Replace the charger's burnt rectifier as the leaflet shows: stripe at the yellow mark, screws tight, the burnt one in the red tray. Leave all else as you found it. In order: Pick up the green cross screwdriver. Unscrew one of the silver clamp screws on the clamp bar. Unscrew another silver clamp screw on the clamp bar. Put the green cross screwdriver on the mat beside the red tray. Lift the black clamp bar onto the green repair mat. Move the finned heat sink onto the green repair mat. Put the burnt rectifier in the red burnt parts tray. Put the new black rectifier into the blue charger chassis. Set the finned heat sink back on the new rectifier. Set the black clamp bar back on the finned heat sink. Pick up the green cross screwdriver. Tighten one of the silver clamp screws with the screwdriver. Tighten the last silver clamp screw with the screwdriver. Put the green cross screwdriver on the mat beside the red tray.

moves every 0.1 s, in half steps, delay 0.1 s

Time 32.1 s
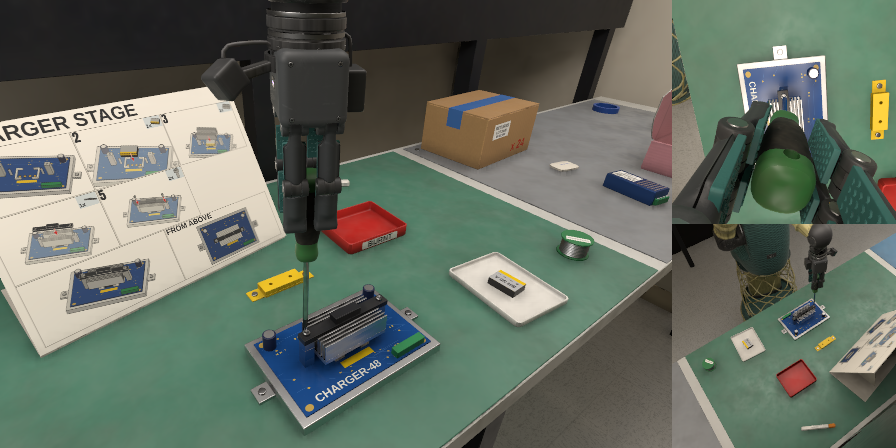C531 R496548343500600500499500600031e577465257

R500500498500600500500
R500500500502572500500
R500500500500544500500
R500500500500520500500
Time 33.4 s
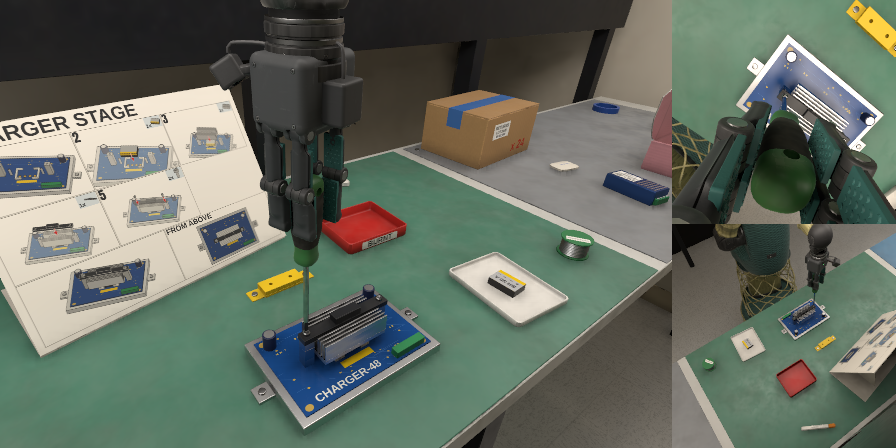C531 R496549343500600500554500584031e566466247

R500506500500424500500
R502504500498396500500e574492569
R502504502498386500500
R502504502498384502500e581504584
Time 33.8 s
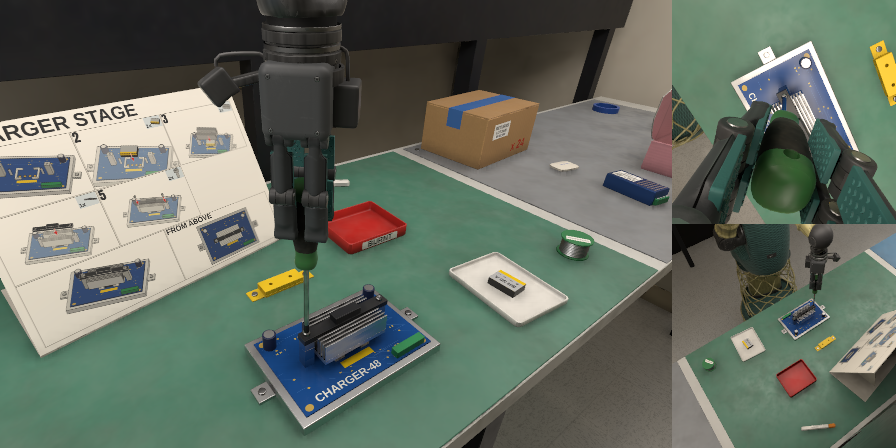C531 R496550342501600501492499600031e579465260

R500502502498382502500
R500502502498380500500e570518587
R500502502498382500500
R500502500496382502500e562528588
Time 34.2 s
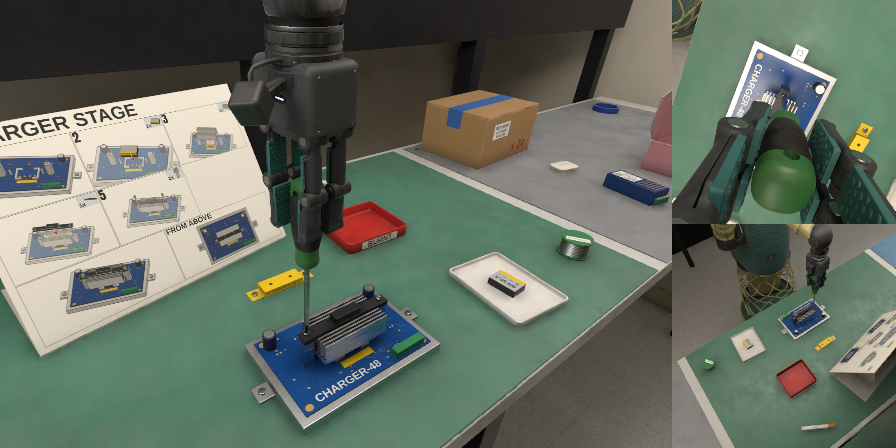C531 R496551343501600502417500556031e594468277

R500502500496384500500
R500502500498384500500e551540584
R500502498498382500500
R500502500498382500500
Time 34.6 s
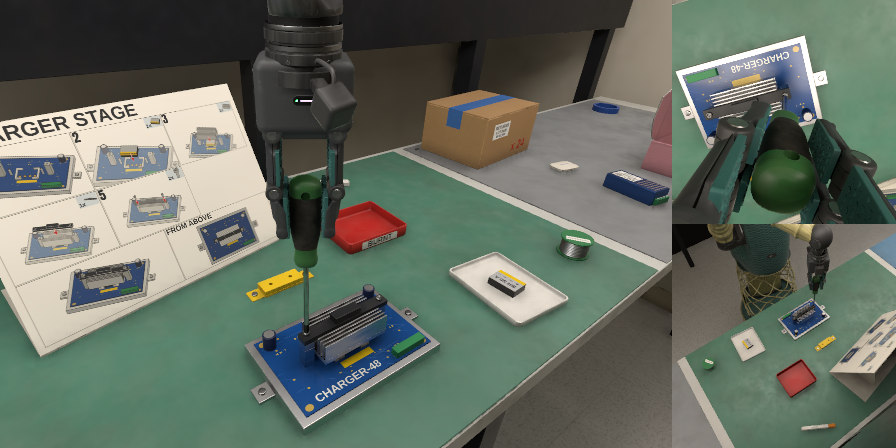C531 R496551343500600502404501471031e604475293

R500502500498384500500e533550572
R500502500498384498500
R500502500498382498500e522552566
R500502500498382500500
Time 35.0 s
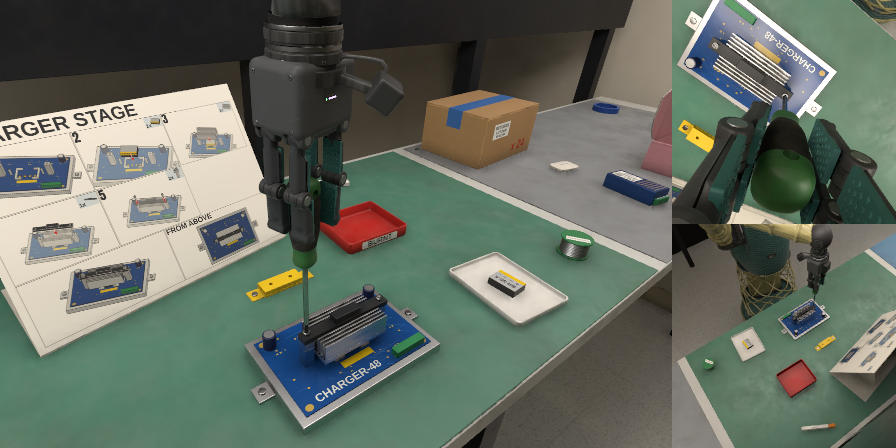C531 R496551343500600501463501407031e611486308

R500502500500386500500e514550555
R498502498500388500500
R500502498500388500500e509548547
R500502498500388500500
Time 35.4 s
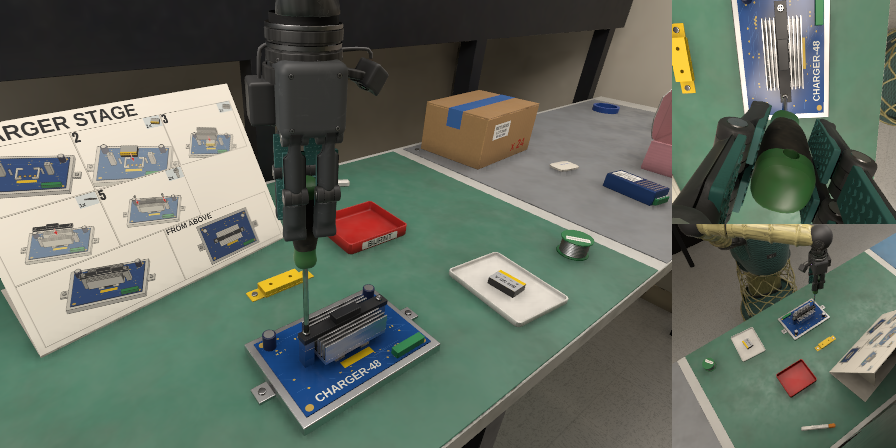C531 R496551343500600500537500407031e613493316

R500502498500390500500e505548542
R500502498500388500500
R500502498498390500500e500546536
R500502498498392500500
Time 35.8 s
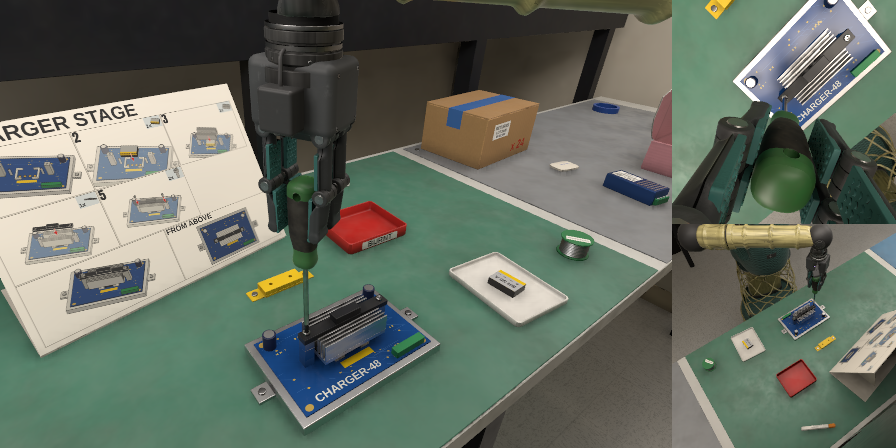C531 R496551343500600501594500467031e614503325

R500502498500392500500e498546532
R502502498500394500500
R502502500498394500500e496544530
R502502500500394498500
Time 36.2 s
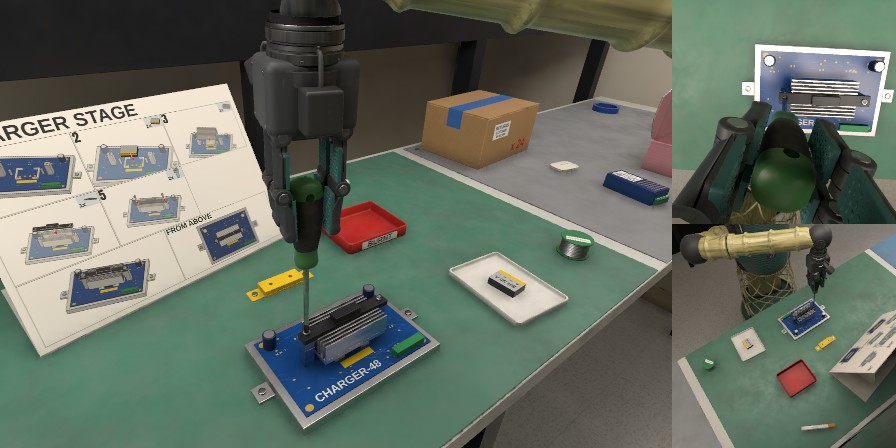C531 R496551343499600501589500546031e614512331

R500502498500402498500e491536521
R500502498500428498500
R500502500500456498500
hold
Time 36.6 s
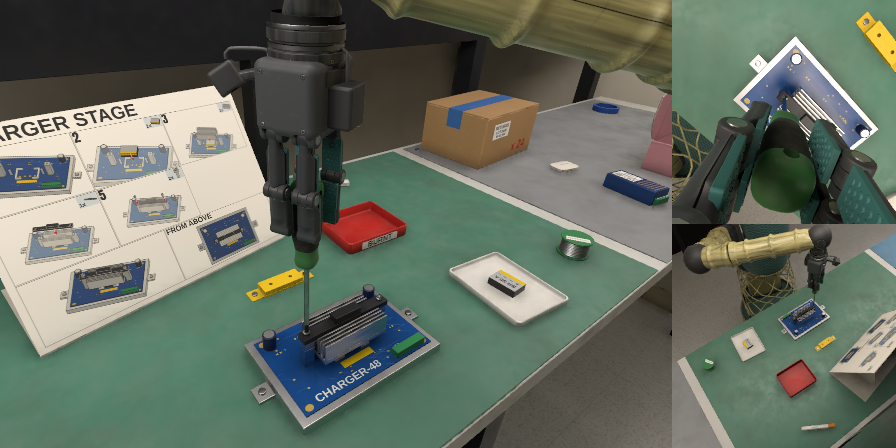C531 R496551343500600500538500592031e613520336

R500502500500496498500
hold
hold
R500500498
R500496498500502498500
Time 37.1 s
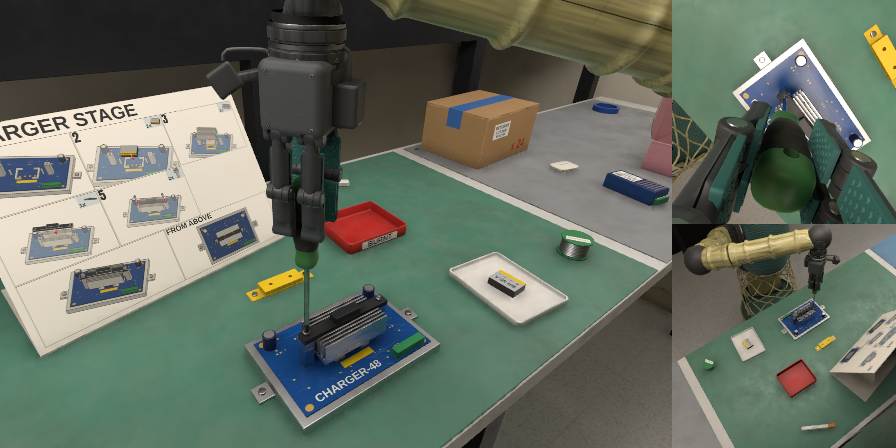C531 R496550343499600500530500595031e613521336

R500488500500508498500
R500482500500522500500
R498486498500554500500e501480488
R498494498500586500500e503472484
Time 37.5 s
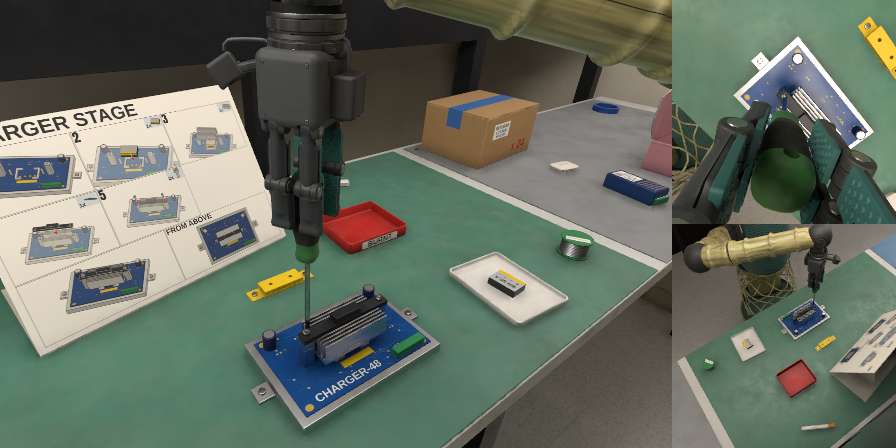C531 R496548343500600500543500590031e613519335

R498498500500602500500
R500498500500606500500e506460474
R500498500500606500500
R500498502500606500500e504462474
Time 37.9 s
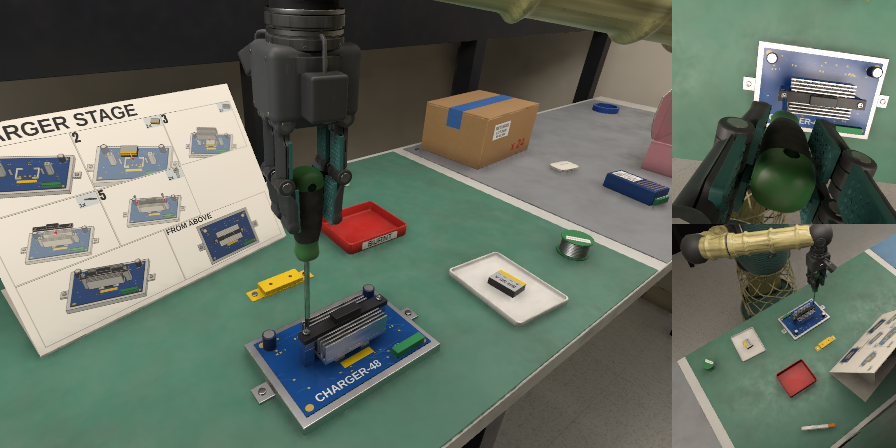C531 R496548343500600500594500535031e614511331

R500496500500606500500
R500498500500606500500e502460468
R500498500500608500500
R500500500500610500500e498458464
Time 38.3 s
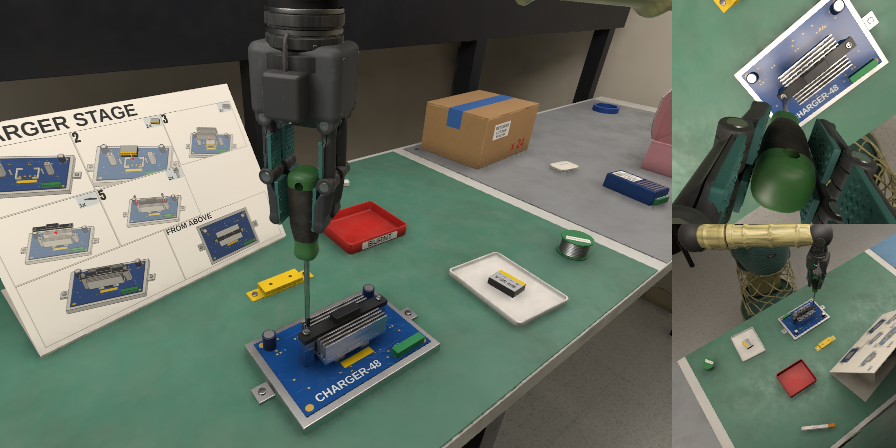C531 R496548343500600500585500447031e614500322

R500498500500612500500
R500498498500614500500e495456458
R502498498500612500500
R502500500500612500500
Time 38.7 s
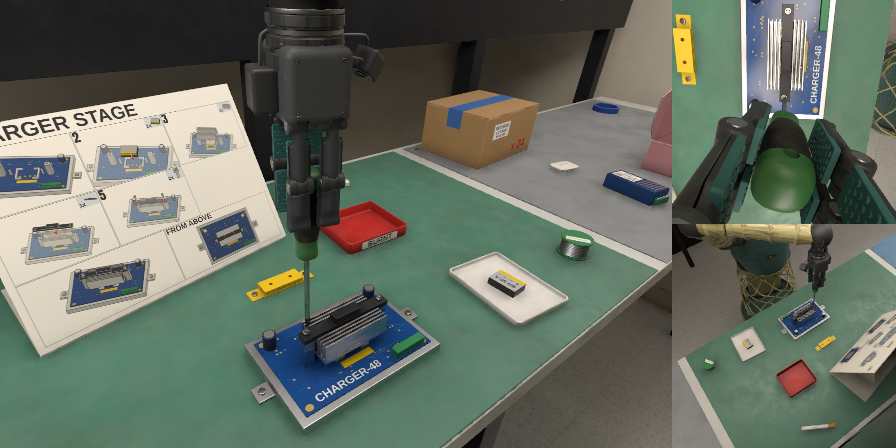C531 R496548343500600500516500401031e612490313

R500498498500612500500e487454449
R500496498500612500500
R500498498500612500500e480456445
R500498498500612500500
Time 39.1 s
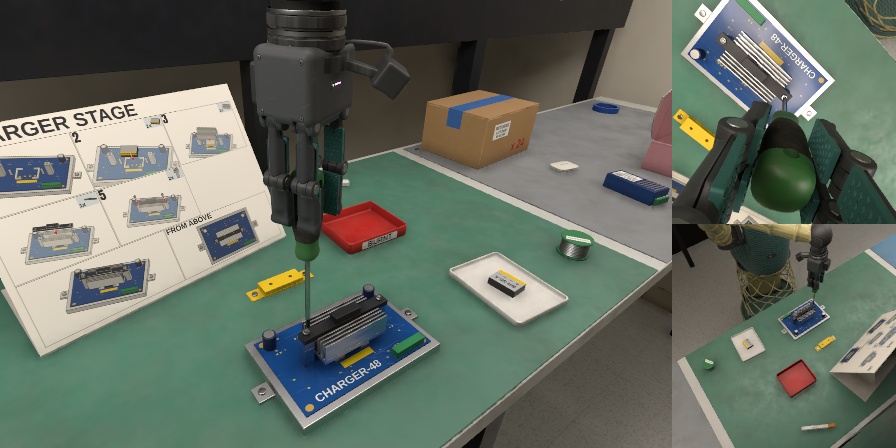C531 R496548343500600500436500423031e609480301

R500500498500612500500e470458436
R498498498500612500500
R498498498500612500500e462464431
R500498498500612500500
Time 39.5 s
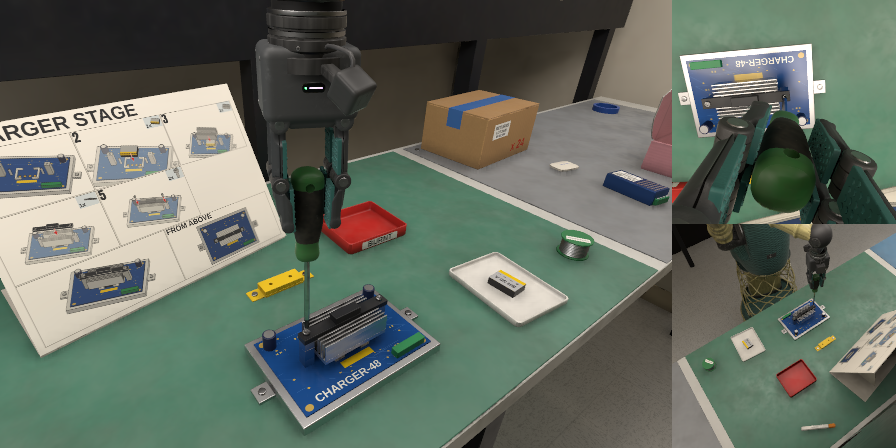C531 R496548343500600500401500487031e603474290

R500498498500612500500e453470429
R498498498500612500500
R498500498500612500500e443478426
R498500500500612498500
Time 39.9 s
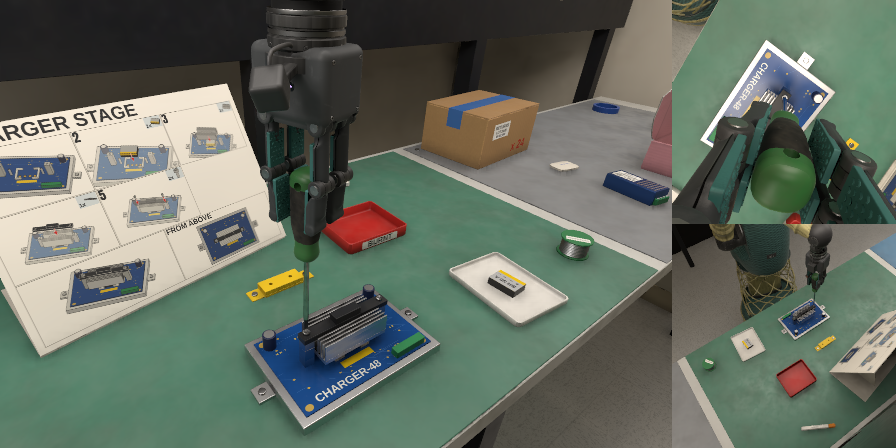C531 R496548342500600500433500574031e590466271

R498498500500612498500e435490428
R498498500500612500500
R498500500502610500500
R498500500502608500500e428506435
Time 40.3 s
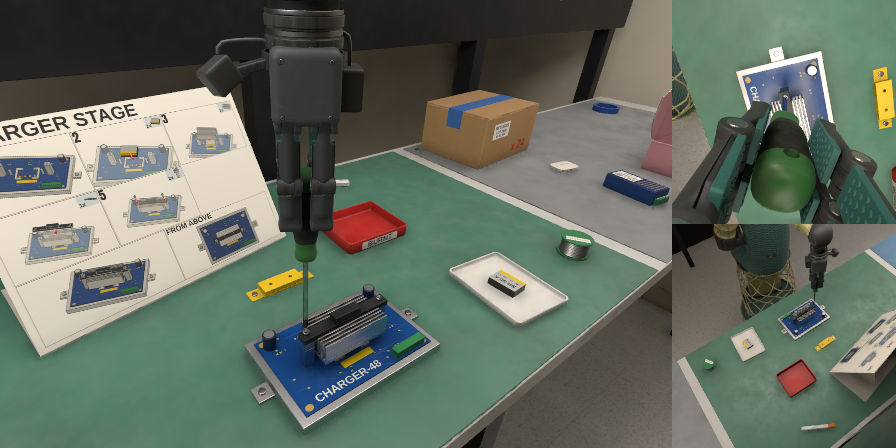C531 R496548343500600500501500600031e579465259

R498500498500586500500
R500500500500554500500
R502500500500528500500
R500498500
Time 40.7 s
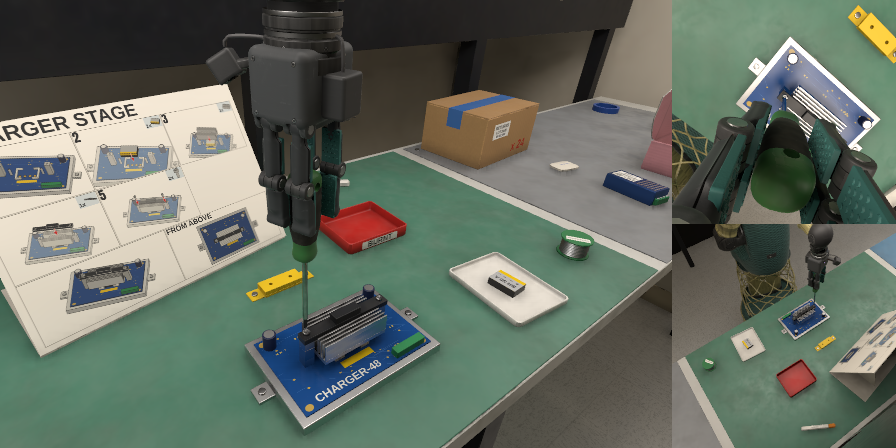C531 R496548343500600500554500584031e567466248

hold
hold
hold
hold
R500502498
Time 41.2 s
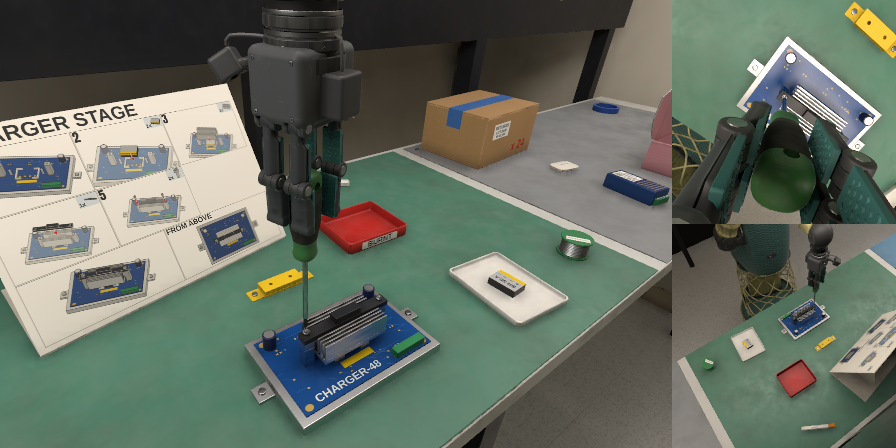C531 R496548343500600500555500583031e566466247

R500506498
R500506500
R500506500500498500500
R500508500500480500500
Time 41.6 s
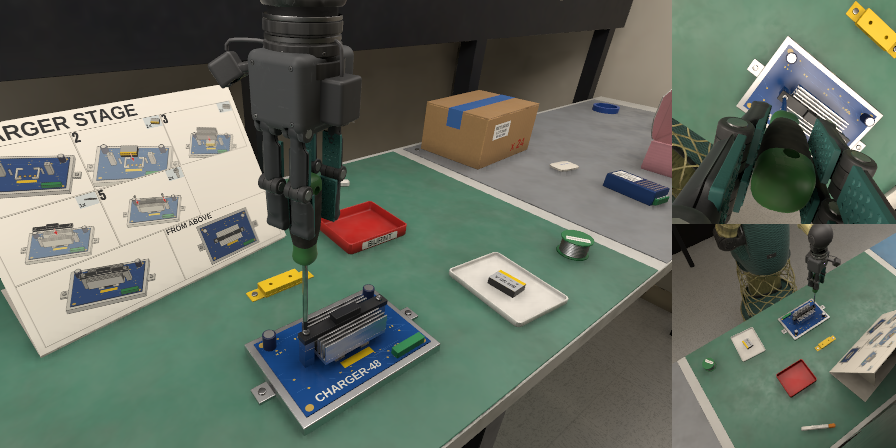C531 R496549343500600500555500583031e566466247

R502510498500454500500
R502508498498422500500e555492550
R502504500498398500500e572492569
R502504502498386500500
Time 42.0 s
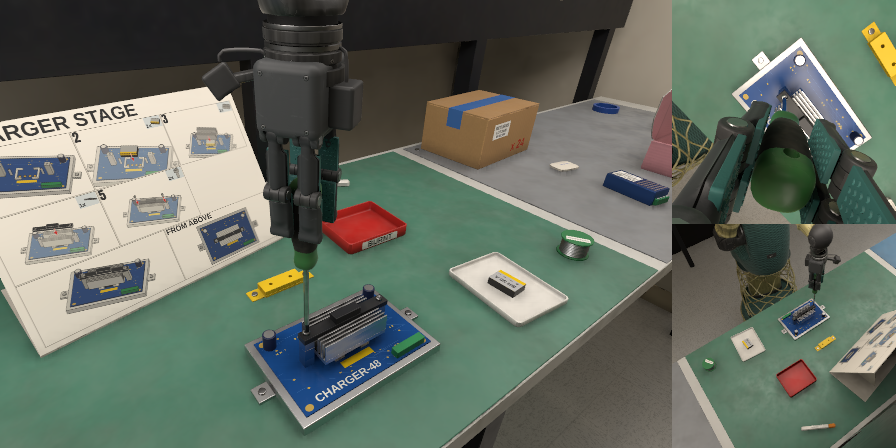C531 R496550342500600501524499597031e572465253

R502504502498384502500e579504583
R502504500498382502500
R502504500498382502500e572518587
R500504500498382500500
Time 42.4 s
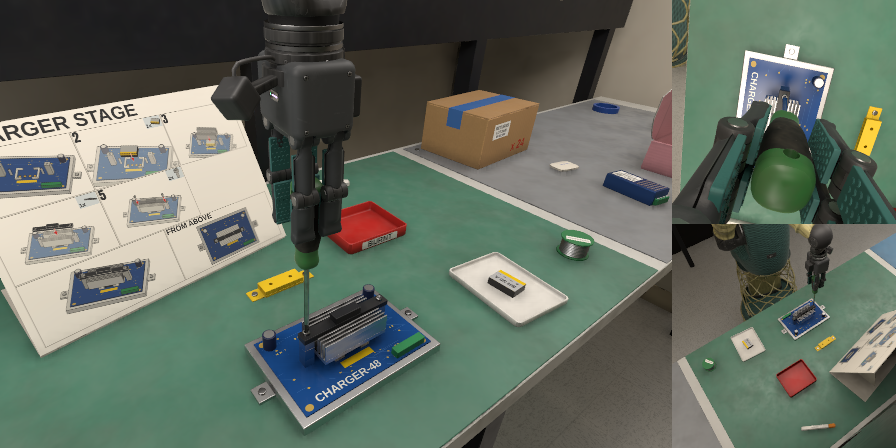C531 R496550342500600501432499573031e591466273

R500504502498382500500e560532588
R500502502498384500500
R502502502496382500500e552542586
R502502500498380500500
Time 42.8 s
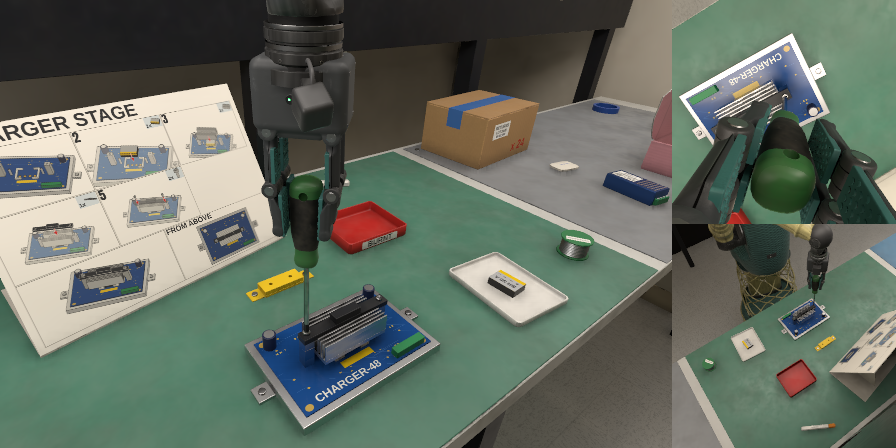C531 R496550343501600501400500505031e600471285

R500502500498382500500e539548577
R500502500498384500500
R500502502498382500500
R500502500498384500500e522552566
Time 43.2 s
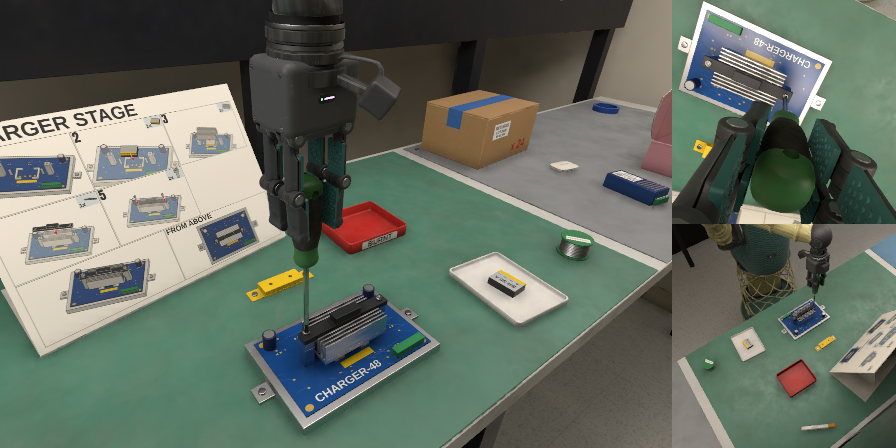C531 R496550343500600501434501425031e608480301

R500502500498384500500
R500502500498386500500e514552557
R498502500500386500500
R498502498500388500500e507550549
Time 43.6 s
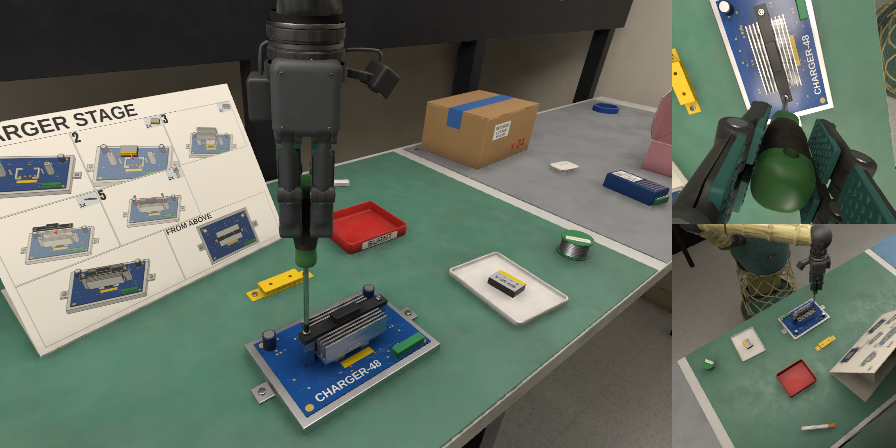C531 R496550343500600500516500401031e613491314

R498502498500390500500
R498502500500388500500e503548542
R498502498500388500500
R498502498500390500500e500546536
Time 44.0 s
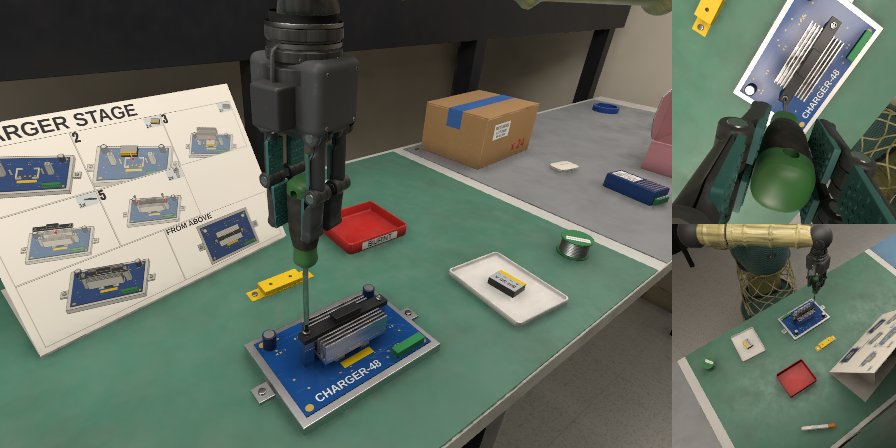C531 R496550343500600501585500447031e614501323

R500502498498394500500
R500502498498394500500e500546532
R502502498498394500500
R500502498500392500500e496542528
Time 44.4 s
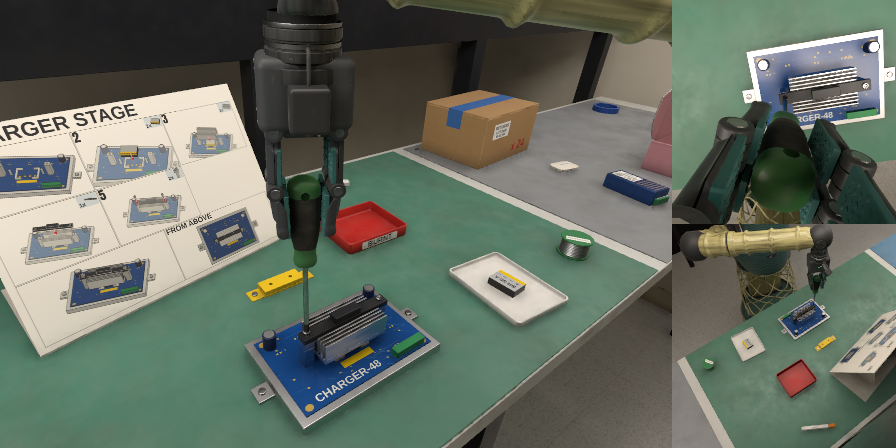C531 R495550343500600501596500527031e614510330

R500502498500392500500
R500502498500402500500e495536522
R500502498500428500500
R500502500500458500500
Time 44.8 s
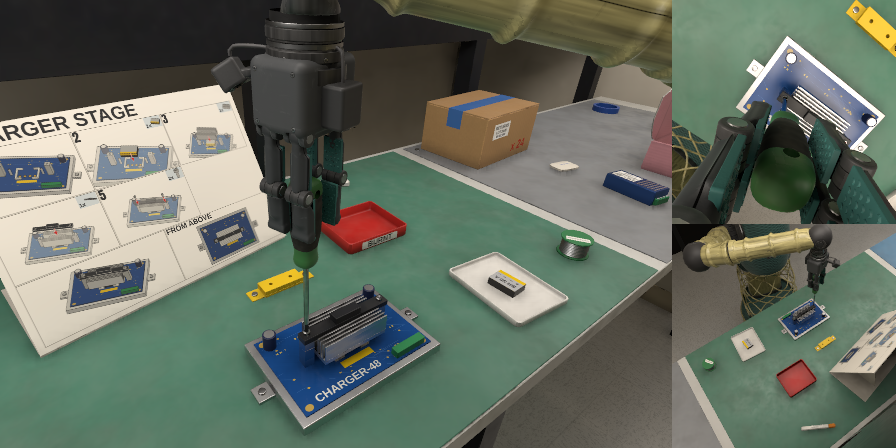C531 R496550343499600500543500590031e613520336

R500502500500482500500
hold
R500502498500500498500
hold
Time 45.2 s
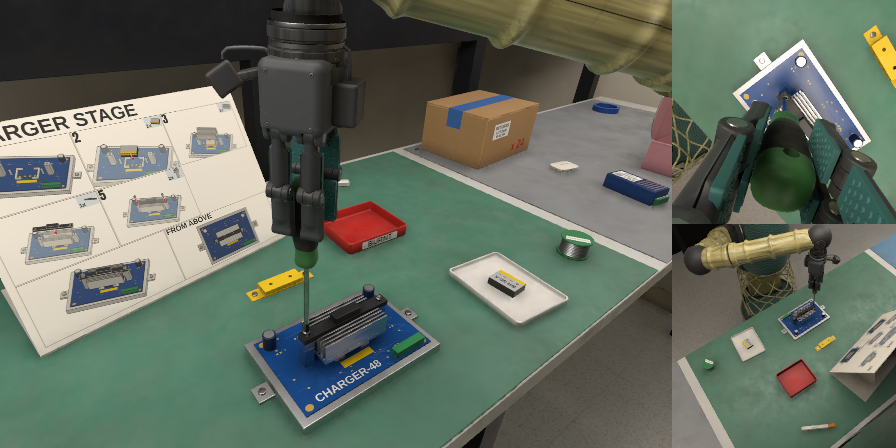C531 R496550343499600500531500595031e613521336

hold
R500500500
R500496500
R498490498500508498500
